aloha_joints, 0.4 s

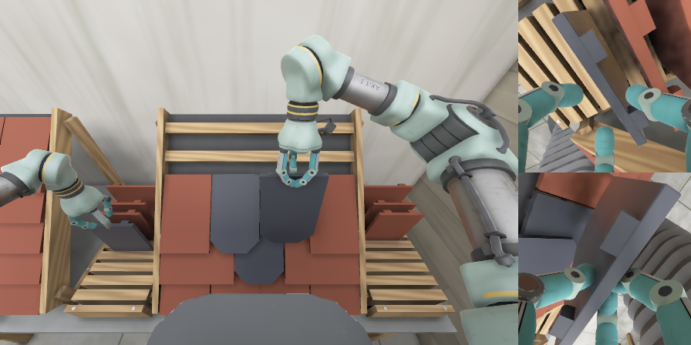R joints 97 23 -74 99 -124 142 27, 427 -83 1226, -20 0 -98, -98 0 20, 5, tips 0 -16 146, 5 5 145, -5 6 144. L joints 72 73 -80 87 -125 98 -17, 454 521 1007, 1 0 -100, 100 -1 1, 41, tips 0 29 147, 25 -14 147, -24 -14 147. Torso joints 499. Base. Head 0 42. Camera 111 2 1541, 74 0 -67, 0 -100 0
[1.253, 1.266, -1.393, 1.510, -2.185, 1.717, -0.292, 0.29, 0.000, 0.029, 0.147, 0.025, -0.014, 0.147, -0.024, -0.014, 0.147, 1.685, 0.408, -1.286, 1.726, -2.163, 2.472, 0.466, 0.03, 0.000, -0.016, 0.146, 0.005, 0.005, 0.145, -0.005, 0.006, 0.144, 0.499, 0.000, 0.000, 0.000, 0.002, 0.734]

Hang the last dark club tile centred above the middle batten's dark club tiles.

[1.227, 1.263, -1.392, 1.501, -2.176, 1.684, -0.283, 0.23, 0.000, 0.025, 0.147, 0.022, -0.012, 0.147, -0.022, -0.012, 0.147, 1.645, 0.413, -1.286, 1.735, -2.172, 2.445, 0.477, 0.18, 0.000, 0.011, 0.129, -0.024, -0.014, 0.117, 0.020, -0.012, 0.120, 0.499, 0.000, 0.000, 0.000, 0.003, 0.734]
